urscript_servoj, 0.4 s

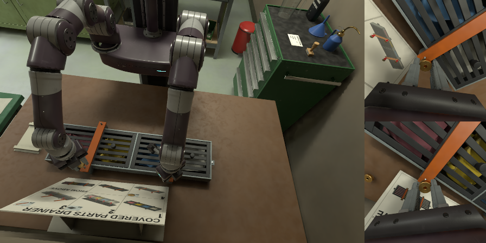R joints 0 51 22 63 0 45 -44, 564 -185 98, 0 0 -100, -70 71 0, 27. L joints -3 54 17 64 0 45 48, 568 161 96, 0 0 -100, -70 71 0, 27. Torso joints 812. Base. Camera 770 166 812, -53 3 -85, -8 99 8
servoj([-0.0087, 0.8837, 0.3792, 1.0959, -0.0048, 0.7773, -0.7657]) # right
rq_move(182) # right
servoj([-0.0551, 0.9453, 0.2885, 1.1204, -0.0025, 0.7881, 0.8356]) # left
rq_move(182) # left
set_torso([0.812])
set_base([0.000, 0.000, 0.0000])

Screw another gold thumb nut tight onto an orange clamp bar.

servoj([-0.0084, 0.9045, 0.3851, 1.0870, -0.0049, 0.7587, -0.7658]) # right
rq_move(209) # right
servoj([-0.0571, 0.9687, 0.2917, 1.1063, -0.0025, 0.7735, 0.8375]) # left
rq_move(209) # left
set_base([0.000, 0.000, -0.0001])
